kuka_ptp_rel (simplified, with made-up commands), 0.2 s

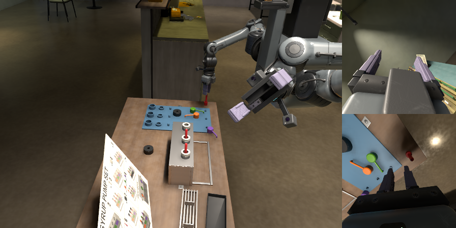R joints 91 117 -117 120 -66 -14 -46, 174 -550 904, 1 -1 -100, -69 -73 0, 29. L joints 20 129 -5 130 -65 -62 115, 434 584 1489, 64 73 22, 55 -25 -80, 94. Torso joints 477. Base. Camera 671 1030 1748, -14 -84 -53, -99 15 3

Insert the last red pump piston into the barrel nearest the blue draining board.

R: PTP_REL {A1 0.53, A2 0.97, A3 -1.36, A4 -5.41, A5 1.15, A6 2.24, A7 -6.46}
L: PTP_REL {A1 -0.17, A2 -0.22, A3 -0.30, A4 0.32, A5 -0.23, A6 -0.57, A7 0.46}
SET_torso({t1 3.8})
